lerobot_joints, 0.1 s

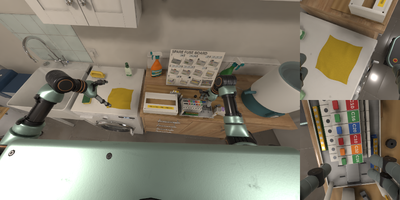R joints 11 27 96 28 -105 10, 471 -379 118, 2 1 -100, 99 -13 2, 57, tips 0 -38 146, 12 38 147, -12 35 147. L joints -3 51 131 62 -83 50, 438 270 257, 35 -32 -88, -92 -32 -25, 126, tips 0 75 145, 12 -74 147, -12 -74 147. Torso joints 926. Base. Camera 119 2 760, 49 1 -87, 3 -100 0
{"right_j1.pos": 11.1, "right_j2.pos": 26.6, "right_j3.pos": 95.9, "right_j4.pos": 27.6, "right_j5.pos": -105.2, "right_j6.pos": 10.2, "right_grip.pos": 45, "right_thumb_x.pos": 0.0, "right_thumb_y.pos": -37.7, "right_thumb_z.pos": 145.7, "right_index_x.pos": 11.5, "right_index_y.pos": 37.7, "right_index_z.pos": 146.7, "right_middle_x.pos": -11.5, "right_middle_y.pos": 34.8, "right_middle_z.pos": 146.6, "left_j1.pos": -3.2, "left_j2.pos": 51.5, "left_j3.pos": 130.6, "left_j4.pos": 61.6, "left_j5.pos": -83.2, "left_j6.pos": 49.6, "left_grip.pos": 100, "left_thumb_x.pos": 0.0, "left_thumb_y.pos": 75.1, "left_thumb_z.pos": 145.5, "left_index_x.pos": 11.5, "left_index_y.pos": -74.1, "left_index_z.pos": 146.5, "left_middle_x.pos": -11.5, "left_middle_y.pos": -74.1, "left_middle_z.pos": 146.5, "t1.pos": 926.0, "forward.pos": 0.0, "left.pos": 0.0, "turn_left.pos": 0.0}

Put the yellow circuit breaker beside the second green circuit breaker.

{"right_j1.pos": 12.9, "right_j2.pos": 23.7, "right_j3.pos": 95.7, "right_j4.pos": 24.5, "right_j5.pos": -107.1, "right_j6.pos": 16.9, "right_grip.pos": 47, "right_thumb_x.pos": 0.0, "right_thumb_y.pos": -38.5, "right_thumb_z.pos": 145.7, "right_index_x.pos": 11.5, "right_index_y.pos": 37.8, "right_index_z.pos": 146.6, "right_middle_x.pos": -11.5, "right_middle_y.pos": 36.6, "right_middle_z.pos": 146.6, "left_j1.pos": -3.1, "left_j2.pos": 51.5, "left_j3.pos": 130.5, "left_j4.pos": 61.6, "left_j5.pos": -83.1, "left_j6.pos": 49.5, "left_grip.pos": 100, "left_thumb_x.pos": 0.0, "left_thumb_y.pos": 75.2, "left_thumb_z.pos": 145.4, "left_index_x.pos": 11.5, "left_index_y.pos": -74.1, "left_index_z.pos": 146.5, "left_middle_x.pos": -11.5, "left_middle_y.pos": -74.1, "left_middle_z.pos": 146.5, "t1.pos": 925.9, "forward.pos": 0.0, "left.pos": 0.0, "turn_left.pos": 0.0}
